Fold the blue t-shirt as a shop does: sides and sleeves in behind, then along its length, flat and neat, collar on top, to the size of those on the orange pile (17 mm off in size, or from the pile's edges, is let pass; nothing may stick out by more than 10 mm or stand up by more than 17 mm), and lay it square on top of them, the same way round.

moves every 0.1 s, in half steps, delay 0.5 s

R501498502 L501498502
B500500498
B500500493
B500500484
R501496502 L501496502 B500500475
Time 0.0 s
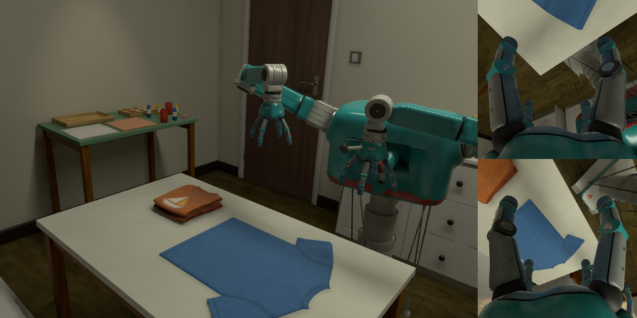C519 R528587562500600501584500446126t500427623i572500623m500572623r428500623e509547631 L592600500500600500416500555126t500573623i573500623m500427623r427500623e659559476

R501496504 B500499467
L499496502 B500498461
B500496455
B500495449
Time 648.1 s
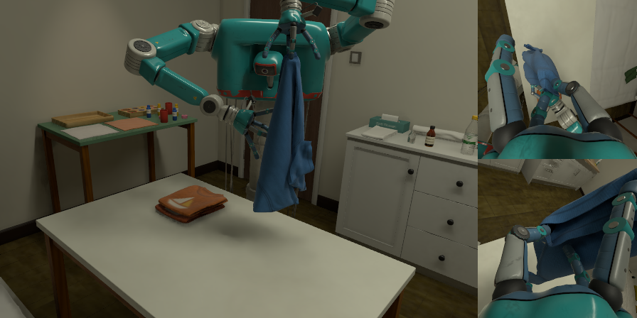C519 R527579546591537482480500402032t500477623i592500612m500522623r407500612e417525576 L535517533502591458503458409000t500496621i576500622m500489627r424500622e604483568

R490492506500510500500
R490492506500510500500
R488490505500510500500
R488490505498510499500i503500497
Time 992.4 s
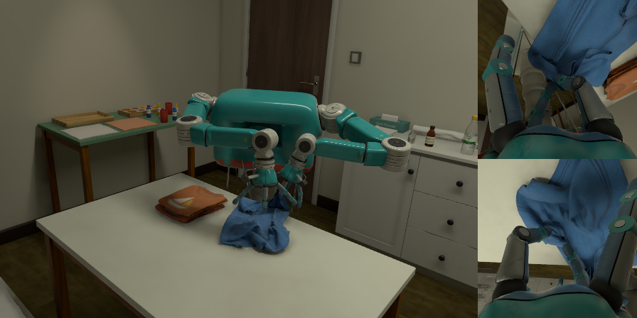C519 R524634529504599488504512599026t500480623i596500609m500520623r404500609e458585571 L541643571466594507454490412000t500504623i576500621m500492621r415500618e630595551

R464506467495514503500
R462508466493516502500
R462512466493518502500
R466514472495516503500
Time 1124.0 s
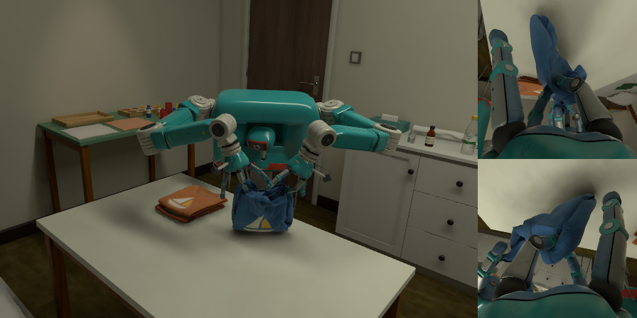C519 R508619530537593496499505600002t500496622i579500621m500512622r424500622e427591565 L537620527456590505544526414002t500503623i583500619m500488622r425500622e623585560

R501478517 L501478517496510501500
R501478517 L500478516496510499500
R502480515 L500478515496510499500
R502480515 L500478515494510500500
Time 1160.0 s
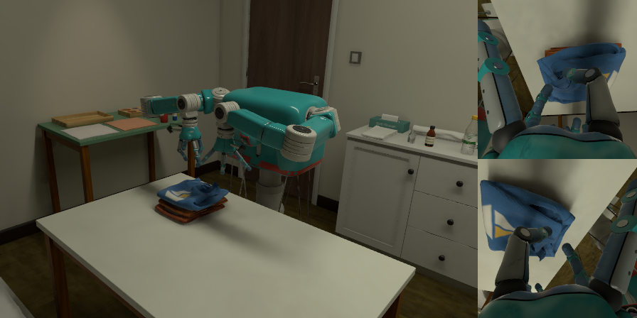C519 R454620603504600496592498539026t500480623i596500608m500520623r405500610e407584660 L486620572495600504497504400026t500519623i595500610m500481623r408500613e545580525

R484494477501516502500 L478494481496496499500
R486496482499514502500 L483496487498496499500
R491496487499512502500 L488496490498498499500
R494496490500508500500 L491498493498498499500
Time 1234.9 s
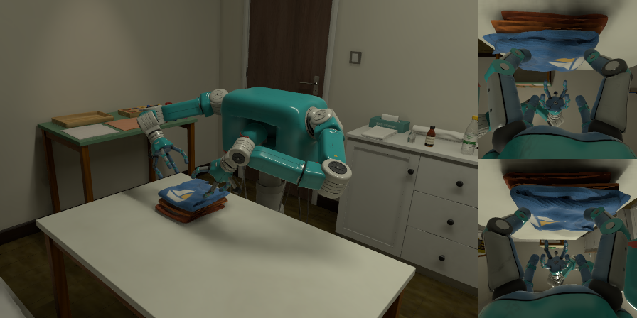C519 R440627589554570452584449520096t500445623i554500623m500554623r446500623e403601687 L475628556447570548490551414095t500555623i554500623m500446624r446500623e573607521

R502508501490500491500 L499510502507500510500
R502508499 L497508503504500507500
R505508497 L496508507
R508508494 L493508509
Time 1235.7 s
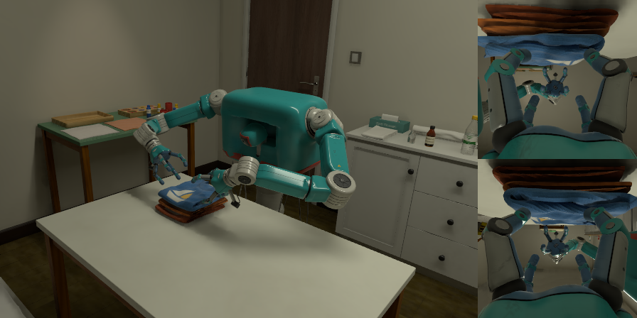C519 R440632589563553443575440528096t500445623i554500623m500554623r446500623e406611691 L473632557437553556481560422095t500555623i554500623m500446624r446500623e578617525

R507506496 L494508507
R507506496 L494506507
R508506494 L494504507
R507504496 L494504507
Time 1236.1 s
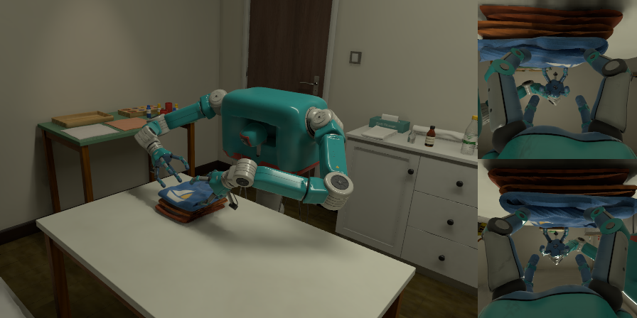C519 R442634587563553444575440527096t500445623i554500623m500554623r446500623e407613690 L472635558437553556481560422095t500555623i554500623m500446624r446500623e577619526

R507502496 L495502505
R505500497 L497500503
R505500497 L497500503
hold
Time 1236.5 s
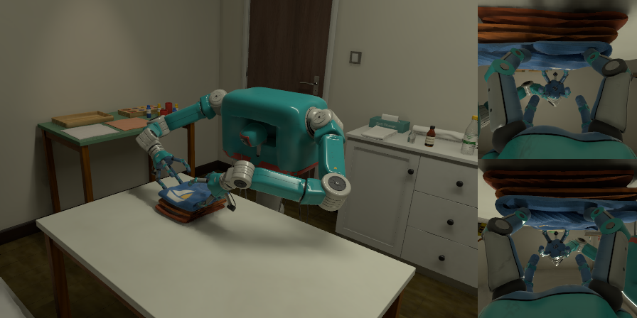C519 R443636586563553443575440527096t500445623i554500623m500554623r446500623e407614689 L470637560437553556481560422095t500555623i554500623m500446624r446500623e575620527

R502498499 L499498504
L499498502
hold
Lt500501499
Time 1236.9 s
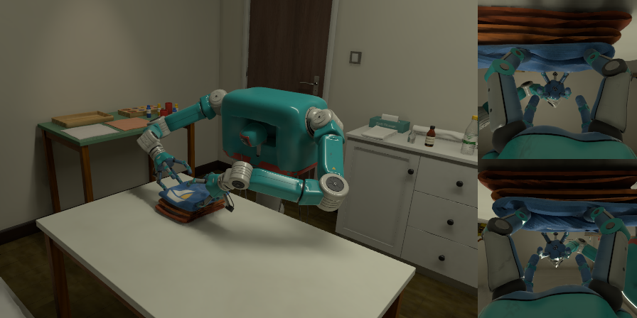C519 R444638585563553444575440527096t500445623i554500623m500554623r446500623e408615688 L469638561437553556481560422095t500554623i554500623m500446624r446500623e574620527

hold
hold
hold
hold
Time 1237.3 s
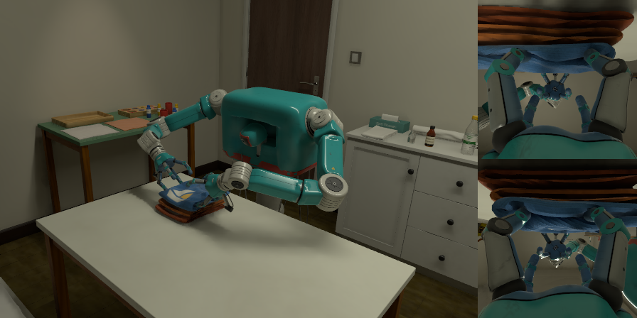C519 R445638584563554444575440527096t500445623i554500623m500554623r446500623e408615687 L468638561437553556481560422095t500554623i554500623m500446624r446500623e574621528

R502498501i501500500 L499498502
R502498499
R503498497 L497498503
R503498497 L496496505t500500501
R505498497 L495496505
R505496495 L495498505
R506496493499498498500 L495498505
R506498493 L495498505
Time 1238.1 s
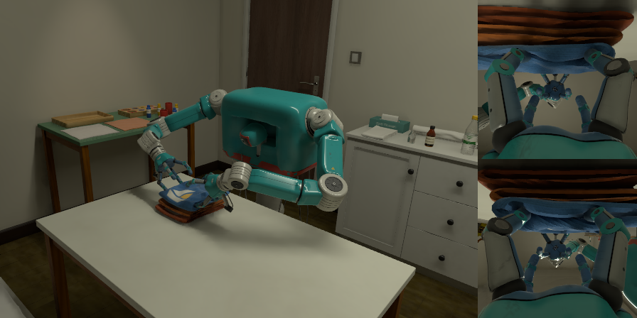C519 R445638584563554444575440527095t500445623i555500623m500554623r446500623e408615687 L468638561437553556481560422096t500555623i554500623m500446624r446500623e574621528

R505498495500500500500 L493498504
R506498493 L493498504502498501500
R506498493i499500500 L494498507
R505496495 L494498507500500500500
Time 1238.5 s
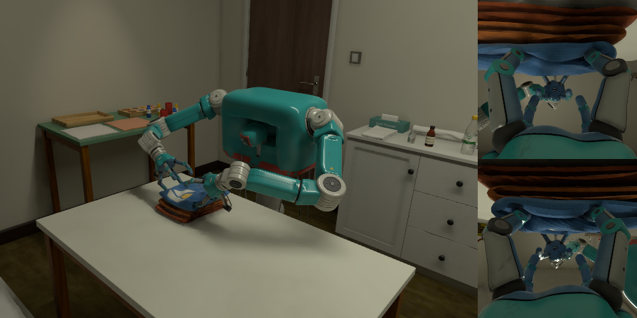C519 R446638583563553444575440528096t500445623i555500623m500554623r446500623e408615686 L467638562437553556481560422096t500555623i554500623m500446624r446500623e572621528

R505496495 L495496505
R505498497 L497498503
R503498497 L499498504
R502498499 L499498504
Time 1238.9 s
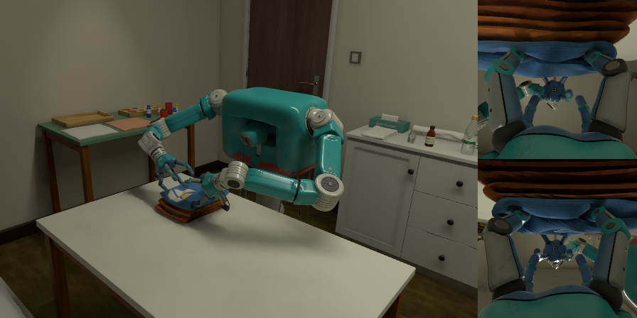C519 R447638581564553444575440528096t500445623i555500623m500554623r446500623e409616684 L465638563436553556482560422096t500555623i554500623m500446624r446500623e571621528

hold
hold
Lt500499499
L499496502
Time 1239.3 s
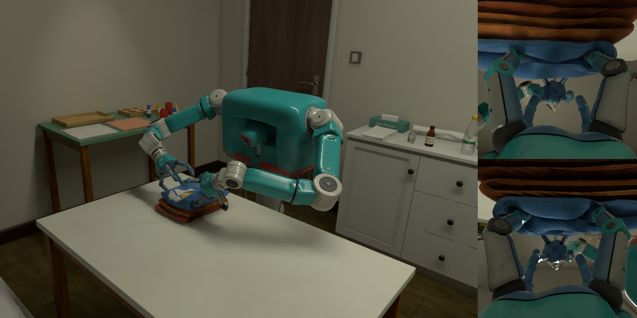C519 R448638580564553444575440528096t500445623i555500623m500554623r446500623e409616683 L464638563437553556481560422096t500555623i554500623m500446624r446500623e569621528

R502496501
L500496500
R502494501 L502494501
Re498492501 L502492501
R499492502 L502492501t500501501
R499492502 L502492501
R501492502
R501492502498500501500 L500492500
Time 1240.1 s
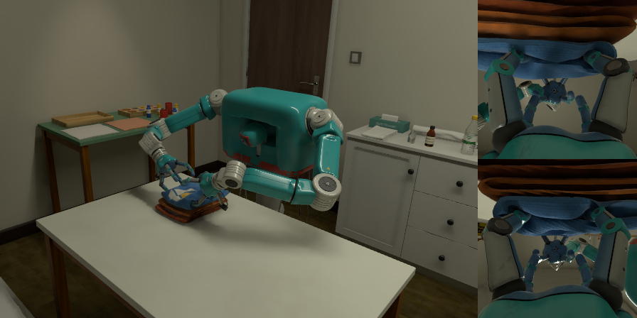C519 R448638580564553444575440528096t500445623i555500623m500554623r446500623e409616682 L463638564437553556481560422095t500554622i554500623m500446624r446500623e569621528

R499492504 L502492499
R496494505 L505492497
R494494507 L507494496
R493494509 L510494494
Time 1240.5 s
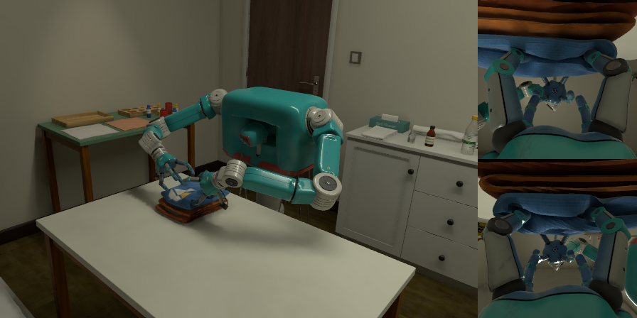C519 R448637580564553444575440528096t500445623i555500623m500554623r446500623e408614683 L464637564437553556481560422095t500555623i554500623m500446624r446500623e569620528

R493494509 L510494494
R492494508 L510492493
R491492510 L511492491
R490492512502500501500 L513494491
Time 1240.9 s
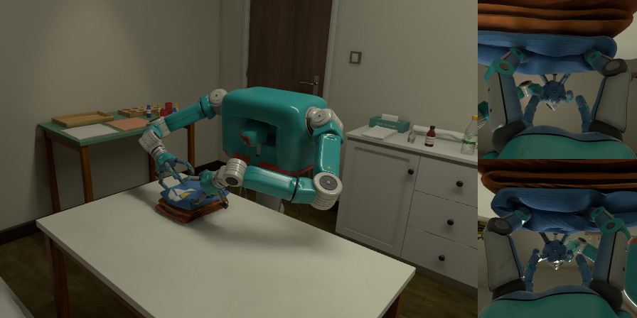C519 R447636580563553443575440528096t500445623i555500623m500554623r446500623e408614683 L464636563436553556481560422096t500555623i554500623m500446624r446500623e569620528

R490492512 L512492493498502499500
R489492511 L515492492
R489492511501500502500 L515490492498500499500
R490490512 L515490492499500498500
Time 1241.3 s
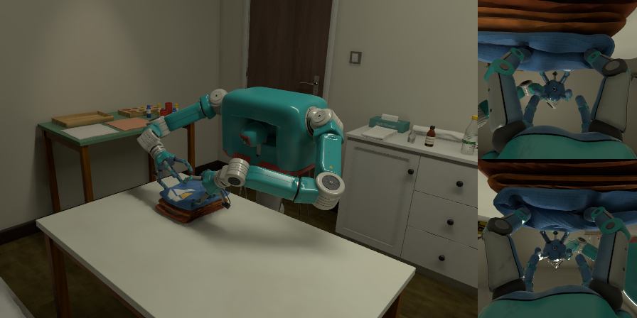C519 R445635582563553443575440528096t500445623i555500623m500554623r446500623e408614685 L466635561437553556481560422096t500555623i554500623m500446624r446500623e571619527

R493486510505500505500 L513488491495500495500
R494486513508500508500 L512484493492500492500
R494482513507500510500 L512482495491500489500
R495480511507500510500 L511480497491500489500
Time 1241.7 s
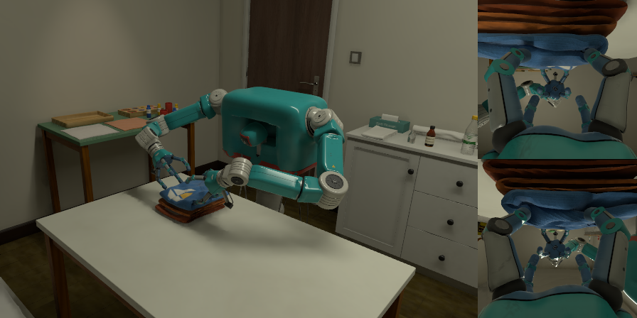C519 R443634584563553444575440528096t500445623i555500623m500554623r446500623e407613687 L468634559437554556481560422096t500555623i554500623m500446624r446500623e574618526

R495478511510500509500 L513476497491500489500
R497478510509500511500 L513476497491500489500
R500482506511500513500 L508480502489500489500
R503486503515500514500 L503484505487500486500
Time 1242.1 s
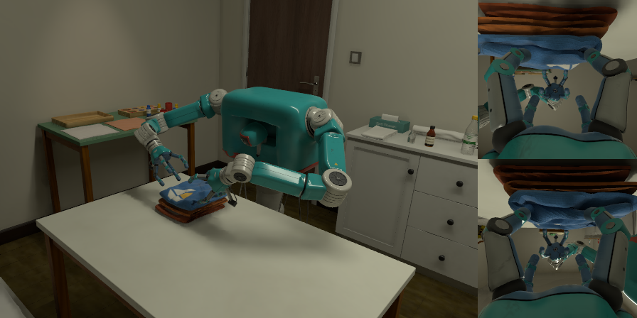C519 R441632586561557445577442526096t500445623i555500623m500554623r446500623e406609688 L471633557439557555483558420096t500555623i554500623m500446624r446500623e575615525

R506488502516500517500 L501488504486500484500
R508488500514500516500 L501488504484500483500
R506488500514500516500e495464472 L502488507484500483500
R506488502514500516500 L502488507486500484500
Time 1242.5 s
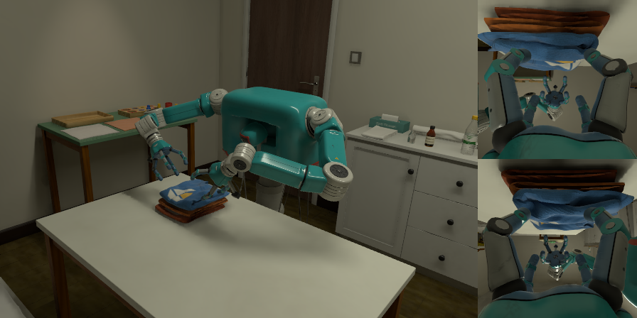C519 R439628589556566450582447522096t500445623i554500623m500554623r446500623e404603688 L474628556444567550488553416096t500555623i554500623m500446624r446500623e574608522

R506488502514500516500 L501488504486500484500
R506488500514500516500 L500488506486500484500
R506488500514500516500 L502488507486500482500
R506488500516500517500 L502488507484500483500
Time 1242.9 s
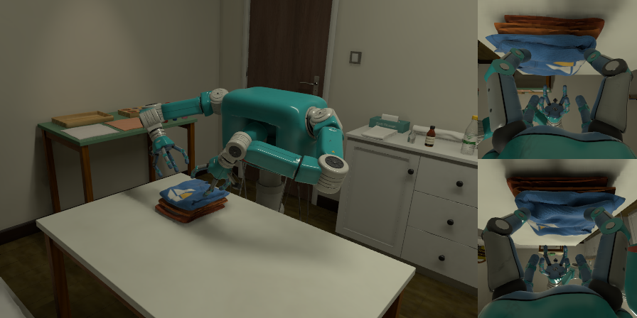C519 R440626589547577458588455517096t500445623i554500623m500554623r446500623e403597683 L474626557453578542494544410096t500555623i554500623m500446624r446500623e569601520

R506488502516500517500 L500488506484500483500
R508488502514500516500 L500488506486500484500
R506488502514500516500 L500488506486500484500
R506490500514500518500 L502488507486500484500
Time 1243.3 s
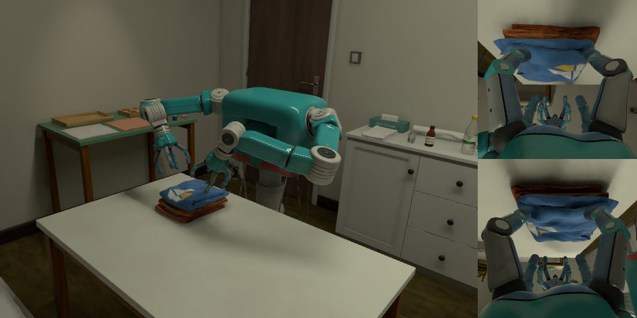C519 R441625590537587467593465512096t500445623i554500623m500554623r446500623e402590677 L475625558463587532499535406096t500555623i554500623m500446623r446500623e562594520

R506490500514500516500 L502490507486500484500
R508488500516500517500 L500490506484500483500
R506488502514500516500 L500488506486500484500
R506490502513500514500 L501490504487500486500
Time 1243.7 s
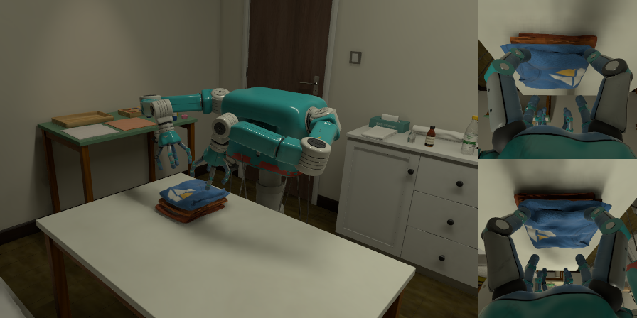C519 R442623590525594478597476509096t500445623i554500623m500554623r446500623e403584669 L475623558475594522503523403096t500555623i554500623m500446623r446500623e555588522

R504492501511500513500 L501492504489500489500
R504492499509500511500 L501492504491500489500
R504492501506500508500 L503492505494500492500
R504496501505500505500 L501494504495500495500
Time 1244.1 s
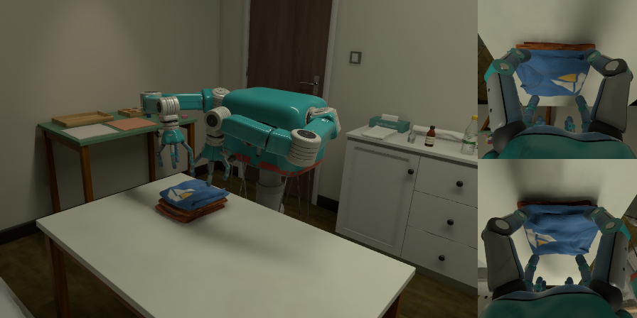C519 R443621590512599489599488507096t500445623i554500623m500554623r446500623e406579661 L475621559488599511505512401096t500555623i554500623m500446624r446500623e547582524

hold
R502496501
hold
hold
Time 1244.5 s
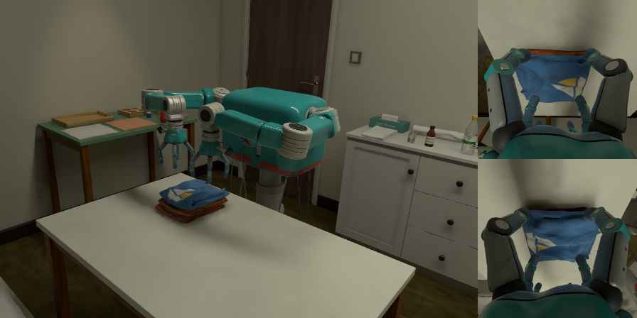C519 R443620590502600497600498506096t500445623i554500623m500554623r446500623e408576656 L476620560497600502506503400096t500555623i554500623m500446623r446500623e542578527

R501498502499500498500t500504500i496500500m500497500r503500500 L502498501501500502500t500495500i496500500m500503500r504500500
R499500502495500495500t500511500i489500500m500489500r511500500 L502500501503500505500t500489500i489500500m500510500r511500500
R500502500491500493500t500505500i494500500m500494500r506500500 L502502501506500508500t500495500i493500500m500506500r507500500
R500502500490500491500t500500499i498500500m500499500r502500500 L502502501509500511500t500500499i498500500m500501500r502500500
R501502498489500487500t500499500i496500500m500496500r504500500 L500502500511500511500t500501500i497500500m500504500r504500500
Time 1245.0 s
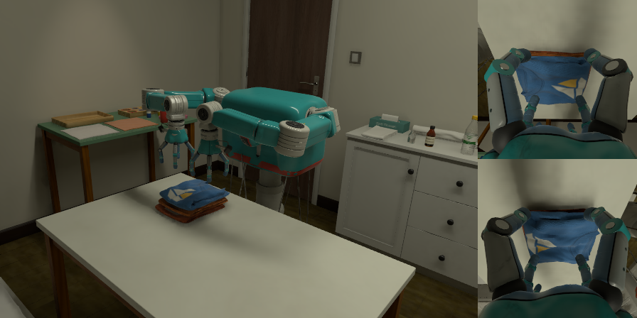C519 R444619590500600500600500506096t500445623i554500623m500554623r446500623e409575654 L476619560500600500506500400096t500555623i554500623m500446623r446500623e540577528

R498504499487500486500 L500504500513500514500i497500500
R498506499486500484500t500503501 L500504500514500516500t500497500
R501504498486500484500t500504500 L500504500514500518500t500496500
R499504498486500484500t500504500 L498506499514500518500t500496500
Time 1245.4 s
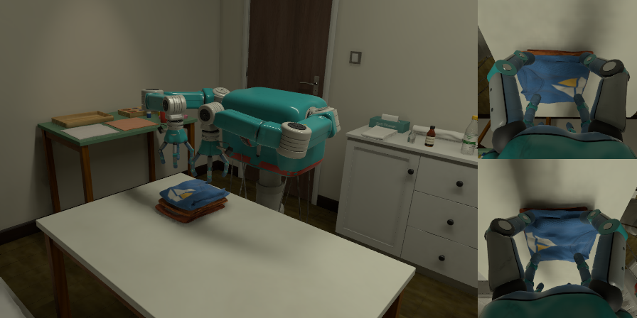C519 R444620590503600496600497506082t500453623i547500623m500548623r452500623e408576656 L476620560496600503506503400082t500547624i547500623m500452624r453500623e542578527

R499504498484500483500i495500499m500495499r505500499 L498506501516502517500t500495500i492500499m500508499r508500499
R499506498484500483500t500509499i485500498m500485498r515500498e491520533 L498506501516500517500t500489499i482500497m500518497r517500497
R501506496484500483500t500501500i501500500m500501500r499500500 L498504501516500519500t500499500i501500500m500499500r499500500
R503504497484500481500 L498504501516500519500t500502500
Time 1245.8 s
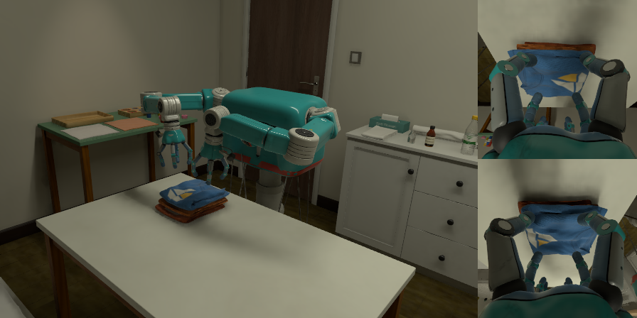C519 R443621589514598487599486507080t500452623i544500623m500545623r455500623e406580662 L475621560486598513505513401080t500548623i545500623m500455624r456500623e548583524

R501504496484500481500i508500501m500508501r492500501 L498506501516500517500i510500501
R501504496484500483500 L498506501516500517500
R501504496484500483500 L497506503516500519500
R501504496484500483500 L497504503514500518500
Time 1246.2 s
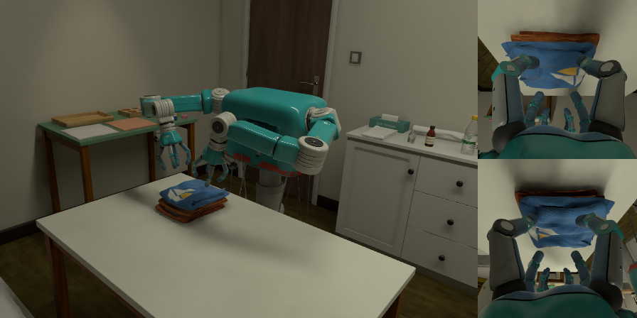C519 R443623588525594477597476508073t500455623i542500623m500542623r458500623e404585668 L474623560475594523502524403071t500543623i541500623m500459623r460500623e555589522

R501506496484500483500 L497504503514500516500
R501504496486500484500 L497504503514500516500
R504504495486500484500 L496506505514500516500
R506504493485500486500 L495504505514500516500
